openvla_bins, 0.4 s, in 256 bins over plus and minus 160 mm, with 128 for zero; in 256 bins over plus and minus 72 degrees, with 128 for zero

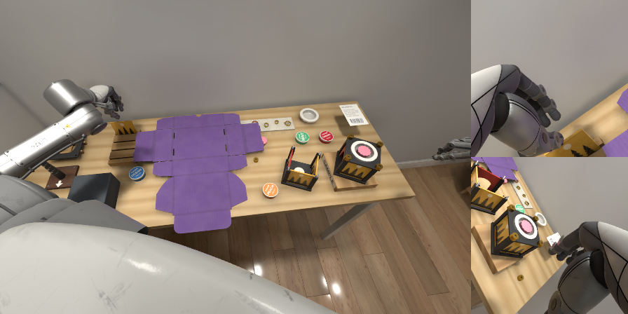R 557 40 534, 16 37 91, -53 -75 40, 104, tips 9 -10 133, 25 112 135, 7 113 135, -11 113 131. L -426 -163 786, -3 42 91, 8 91 -41, 15, tips 16 -35 135, 26 -66 136, 7 -66 136, -10 -43 71. Base. Head 24 56. Camera 1512, 0 -56 -83

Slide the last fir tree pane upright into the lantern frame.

128 128 128 128 128 128 255 128 128 128 128 128 128 128 128 128 128 128 128 108 129 137 121 129 124 39 128 128 128 128 128 128 128 128 128 128 128 128 128 128 128 128 128
